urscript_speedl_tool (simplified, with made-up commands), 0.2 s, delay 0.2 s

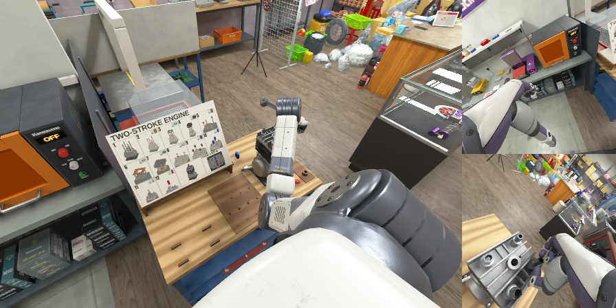R 235 574 639, -1 100 0, 63 1 77, 11, tips 17 28 107, 17 65 108, 7 44 72, -10 41 63, -22 39 57. L -575 301 -156, 12 98 12, 70 0 -71, 96, tips 15 12 123, 21 -106 124, 4 -106 125, -13 -107 122, -28 -104 102. Base. Head -44 47. Camera 815, 0 73 68, 100 0 0

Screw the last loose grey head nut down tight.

right: speedl(in_tool([0.004, 0.007, -0.003, -0.03, 0.02, -2.05]), a=5)
right: rq_move(227)
right: set_thumb([0.000, 0.000, 0.000])
right: set_index([0.000, 0.000, 0.000])
right: set_middle([0.000, 0.000, 0.000])
right: set_ring([0.000, 0.001, 0.007])
right: set_little([0.000, 0.000, 0.000])
left: speedl(in_tool([0.000, 0.000, 0.000, 0.00, 0.00, 0.00]), a=5)
left: rq_move(0)
left: set_thumb([0.000, 0.000, 0.000])
left: set_index([0.000, 0.000, 0.000])
left: set_middle([0.000, 0.000, 0.000])
left: set_ring([0.000, 0.000, 0.000])
left: set_little([0.000, 0.000, 0.000])
set_base([0.000, 0.000, 0.00])
set_head([0.00, 0.00])
